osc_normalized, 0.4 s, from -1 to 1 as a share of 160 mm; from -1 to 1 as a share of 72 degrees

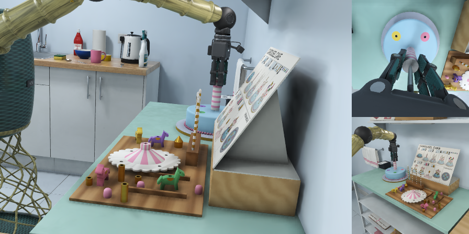R 952 -15 1042, 1 0 -100, -31 -95 0, 31. Base. Camera 852 -1409 1244, -4 97 -25, 100 6 8

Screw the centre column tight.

[-0.001, 0.001, -0.002, 0.007, -0.005, -0.638, 1.00, 0.000, 0.000, 0.000]
